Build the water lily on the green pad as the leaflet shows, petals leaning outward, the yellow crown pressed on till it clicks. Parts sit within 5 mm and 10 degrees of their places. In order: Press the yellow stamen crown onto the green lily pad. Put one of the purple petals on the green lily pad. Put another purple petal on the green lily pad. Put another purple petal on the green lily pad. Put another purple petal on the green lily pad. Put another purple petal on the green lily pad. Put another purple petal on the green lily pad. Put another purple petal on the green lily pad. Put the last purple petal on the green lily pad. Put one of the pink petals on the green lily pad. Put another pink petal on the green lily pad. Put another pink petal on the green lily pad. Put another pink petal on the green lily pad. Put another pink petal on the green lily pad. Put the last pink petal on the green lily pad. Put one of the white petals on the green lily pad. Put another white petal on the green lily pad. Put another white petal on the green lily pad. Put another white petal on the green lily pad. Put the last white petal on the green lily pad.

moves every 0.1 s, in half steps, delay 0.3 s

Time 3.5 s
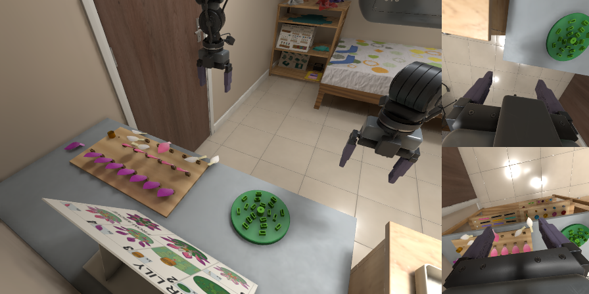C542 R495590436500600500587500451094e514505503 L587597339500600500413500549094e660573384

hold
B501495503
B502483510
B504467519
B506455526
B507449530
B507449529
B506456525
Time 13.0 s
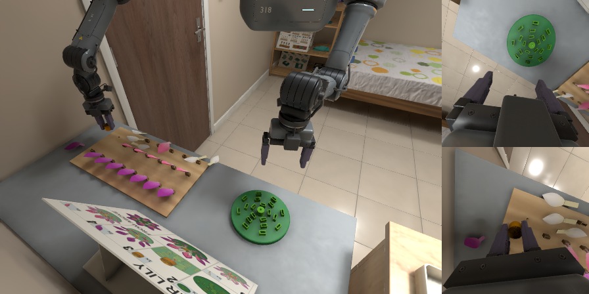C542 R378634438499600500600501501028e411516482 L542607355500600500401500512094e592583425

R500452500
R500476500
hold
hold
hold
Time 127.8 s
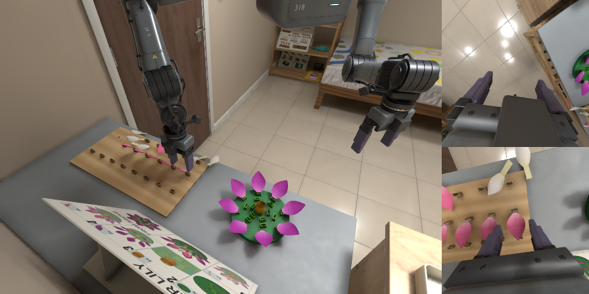C542 R467633377500600500587500451056e444519432 L611607371500600500404500474094e630583454

R500514500
hold
hold
R500500500500500500497
R500500500500500500496
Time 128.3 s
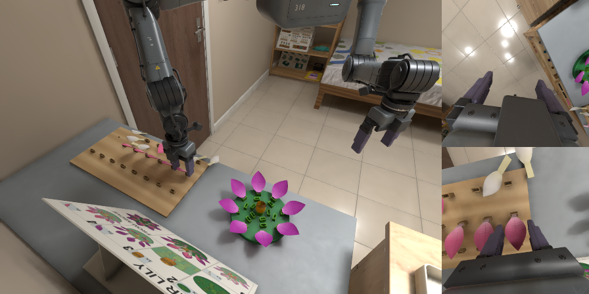C542 R467639377500600500587500451050e446522430 L611607371500600500404500474094e630583454

R500500500500500500497
hold
R500500500500500500497
hold
R500500500500500500497
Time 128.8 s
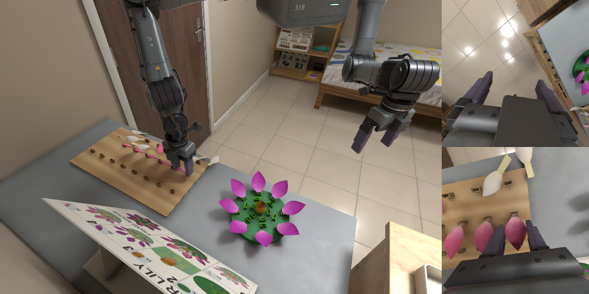C542 R467639377500600500587500451044e446522430 L611607371500600500404500474094e630583454

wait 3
R500476500
R503450497
R515428486500496500500
R536424469500490500500
R564450445498484500500
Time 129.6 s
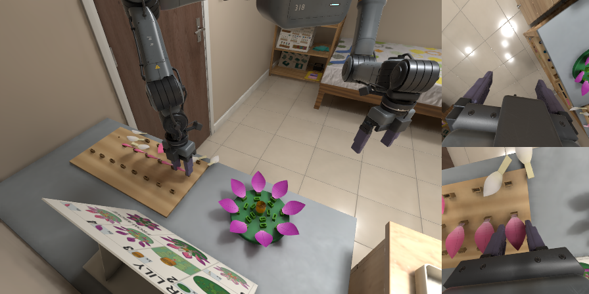C542 R467637377500600500587500451041e445521430 L611607371500600500404500474094e630583454

R588482427498476500500e539520426
R599498419500472500500e554530412
R600498414498474500500e562528412
R599504421498474500500
R597500419498472500500
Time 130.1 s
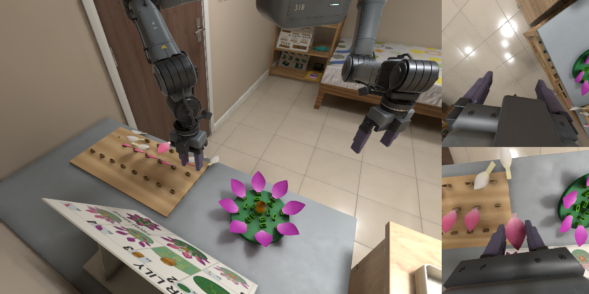C542 R480623366500600499593500462041e448520424 L610607371500600500404500474094e630583454

R599500419498472500500
R599500419498474500500
R594500424498476500500
R587502430497476503500
R569512442497480503500
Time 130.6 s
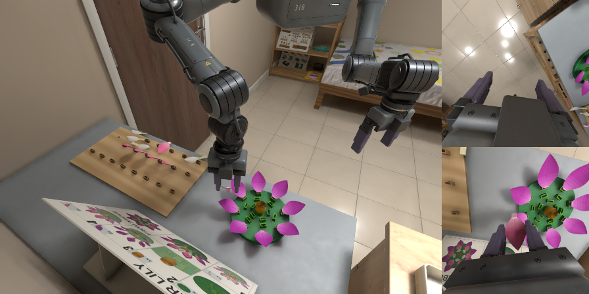C542 R508623344500600498599499488041e469527402 L611607371500600500404500474094e630583454

R552522458498486500500
R528532477e548508483
R510534490498498500500
R501524496498498500500
R502514500
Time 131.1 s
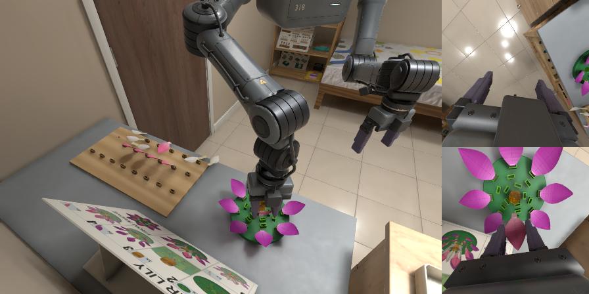C542 R529625327500600496600500508041e494531388 L611607371500600500404500474094e630583454

R500506500
R500502500
hold
hold
R500508500502502500500
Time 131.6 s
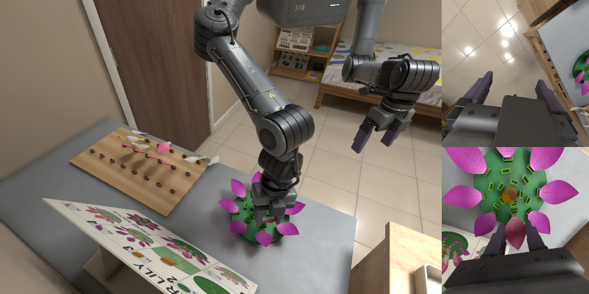C542 R531631325500600495600500509041e498533387 L611607371500600500404500474094e630583454

R500514502502502502500
R500516502
R500516500
R500518500
R500516500
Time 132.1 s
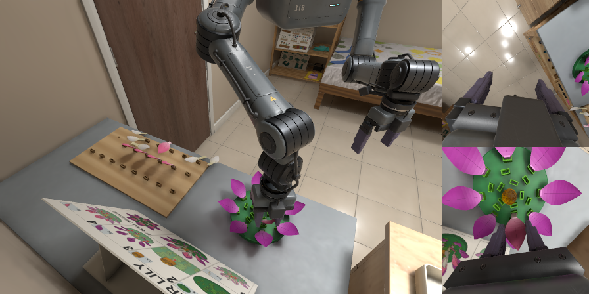C542 R531633326499600496600501508041e499534387 L611607371500600500404500474094e630583454

R500510500
hold
hold
R500500500500500500511
hold
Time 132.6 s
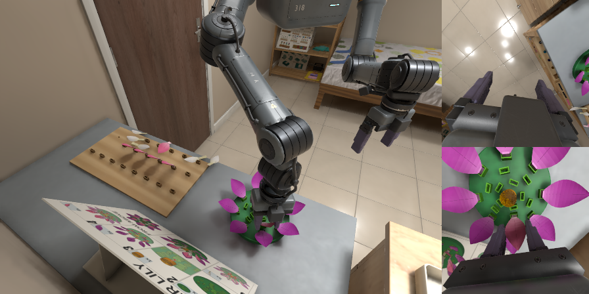C542 R531636325499600496600501508041e501536387 L611607371500600500404500474094e630583454

hold
hold
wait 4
R497480503
R490460508500502500503
R470458523502508500500
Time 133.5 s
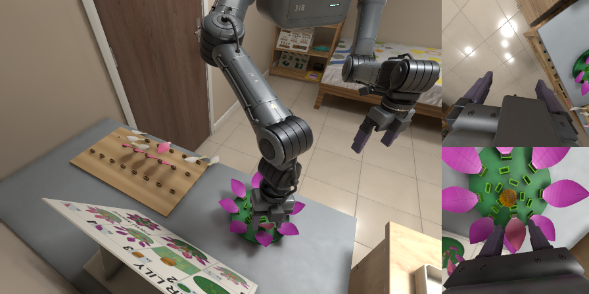C542 R531636325499600497600501508052e501536387 L611607371500600500404500474094e630583454

R449468540502512500500
R429482557502516498500
R413492569502518498500
R406498574502520500500e401482561
R407498572502520500500
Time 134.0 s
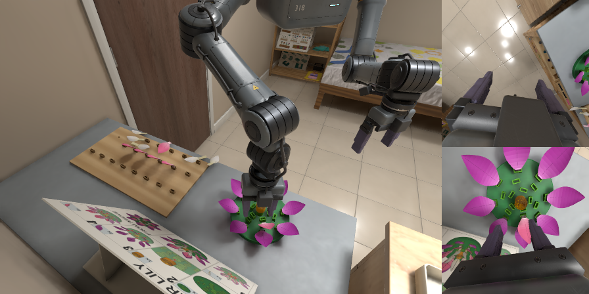C542 R523628332500600497600501502055e489532390 L611607371500600500404500474094e630583454

R409498571502520500500
R408498574502520500500
R406496574502520500500
R405496572502520498500
R405498572502522498500
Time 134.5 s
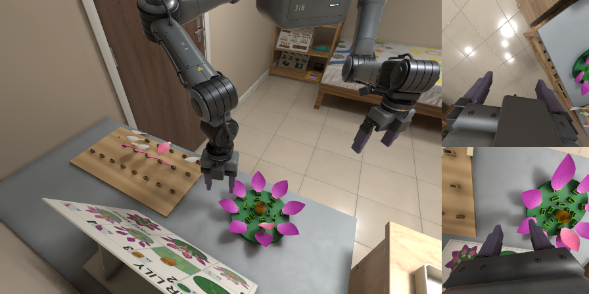C542 R497627351499600498598500483055e463528407 L611607371500600500404500474094e630583454

R407498572502522500500
R409496571502520500500
R413496569502518500500
R423500560502516500500
R437502549500514500500
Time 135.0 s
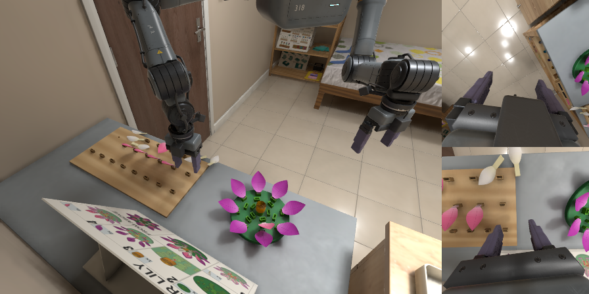C542 R471626371500600499593500463055e446520428 L611607371500600500404500474094e630583454

R456508534500510500500
R474514520500506500500
R488514509
R497508503
R500506500
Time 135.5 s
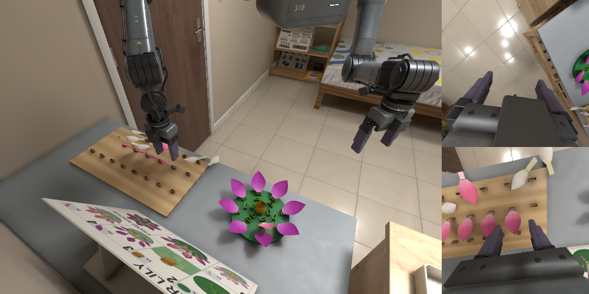C542 R453627385500600500587500451055e440513442 L611607371500600500404500474094e630583454

hold
R500502500
hold
hold
hold
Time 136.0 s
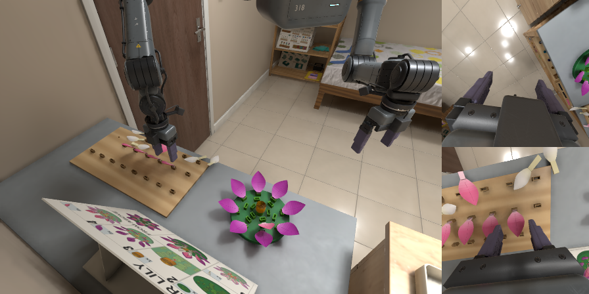C542 R452629385500600500587500451055e440513442 L611607371500600500404500474094e630583454

R500514500
R502528500500500500497
R502534500
R500530498
R500526498
R500524500
R500514502500500500497
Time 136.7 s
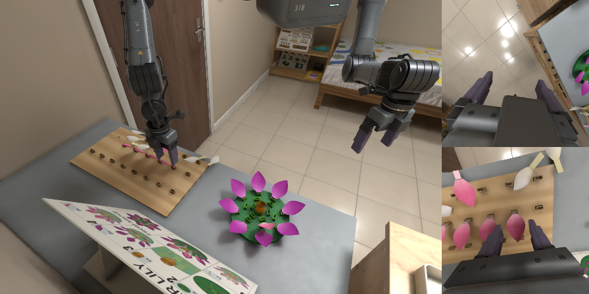C542 R453634385500600500587500451055e441515440 L611607371500600500404500474094e630583454

R500504500
hold
R500500500500500500497
hold
R500500500500500500497
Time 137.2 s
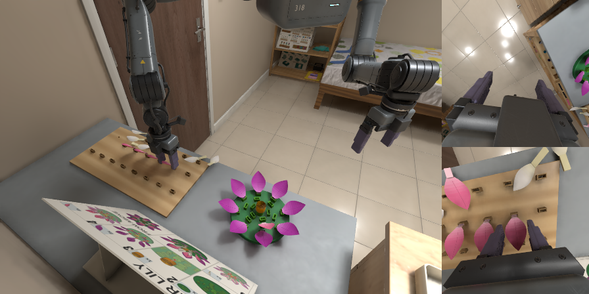C542 R453639385500600500587500451049e442517437 L611607371500600500404500474094e630583454

hold
R500500500500500500497
hold
hold
hold
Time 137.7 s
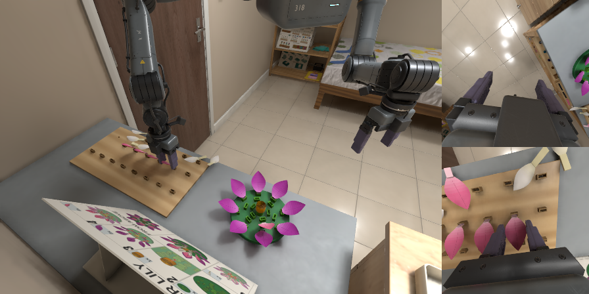C542 R453639385500600500587500451043e442517437 L611607371500600500404500474094e630583454

R502478500
R505452497500496500500
R518428490500484500500
R537418484500466500500
R566436473502442500500
R590462464502422500500
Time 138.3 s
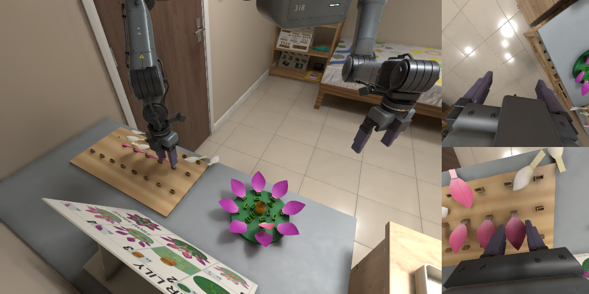C542 R453634385500600500588500452042e441515439 L611607371500600500404500474094e630583454

R605484456502412498500
R603496457502412498500
R602500459500412498500e533528429
R602500459500412498500e539522428
R601500457500412498500
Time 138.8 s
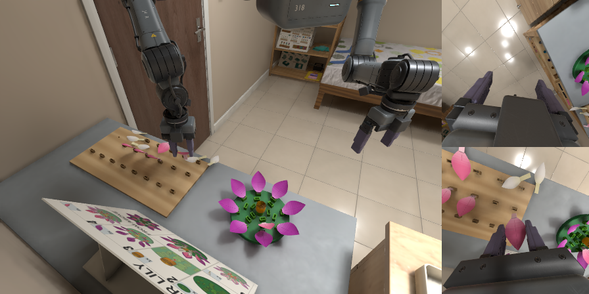C542 R472619377501600500600499508042e443516435 L611607371500600500404500474094e630583454

R602502459500412498500
R602500459500414498500
R601500457499414496500
R601500457499412496500e565512434
R600500459497412497500e572506435
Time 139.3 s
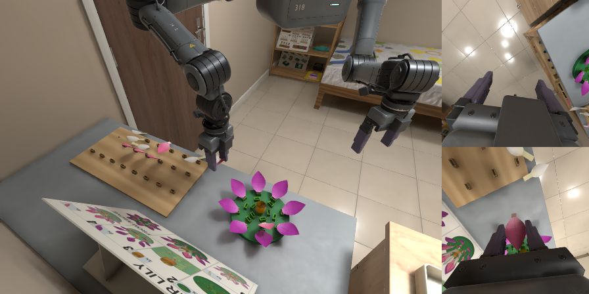C542 R500620366502600501560498580042e454523416 L611607371500600500404500474094e630583454

R600504459497414497500e578506438
R594512463498420498500
R577526469498432498500
R556538477500450498500
R532542487500470498500
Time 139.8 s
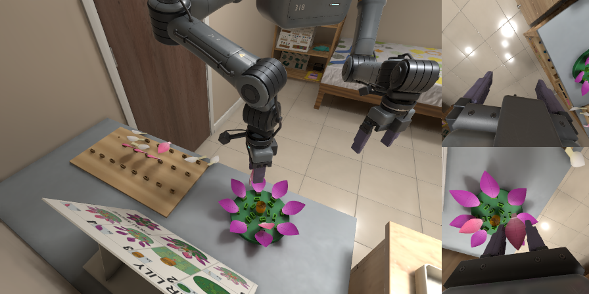C542 R528620355503600502481498598042e474527397 L611607371500600500404500474094e630583454

R513538495498488498500
R502524500
R500512500500500500500
R500506498
hold
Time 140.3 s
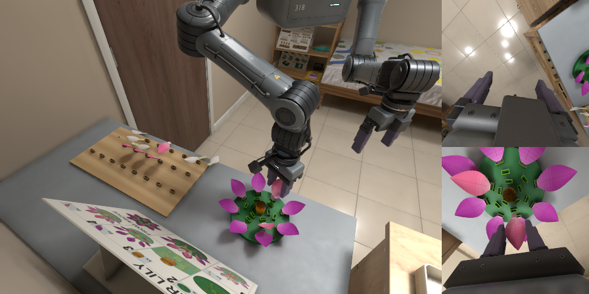C542 R542629349504600503443500582042e488531391 L611607371500600500404500474094e630583454

hold
hold
hold
R500508500498500500500
R500514500496500501500
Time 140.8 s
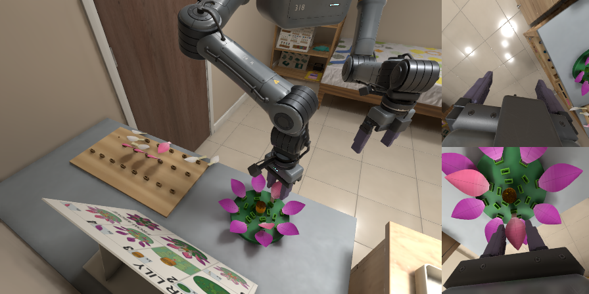C542 R542631349504600503443500582042e488532391 L611607371500600500404500474094e630583454

R500516502
R500516500
R500516500
R500516500
R498510500
